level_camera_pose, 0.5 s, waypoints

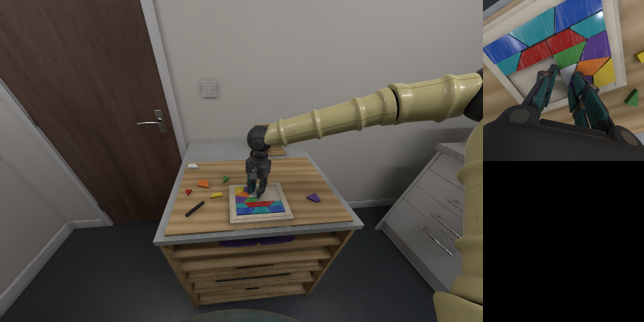R 61 473 468, 0 100 1, -81 0 58, 30. Base. Camera 531, 0 58 82, 100 0 0
R515618367500600501419500558030 B500500500

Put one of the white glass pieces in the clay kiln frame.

R515616367500600501419500558029
